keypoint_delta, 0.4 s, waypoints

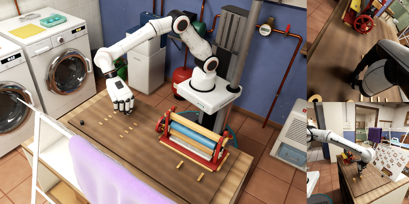R -124 874 980, 0 100 0, 62 0 -79, 2, tips 21 50 176, 23 83 178, 9 62 97, -14 57 86, -30 57 78. Base. Camera 909, 2 64 77, 100 -2 0

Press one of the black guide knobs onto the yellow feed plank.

R507459496504501497497501503t501509498i501492498m500500493r500501495l499502495 B500500500
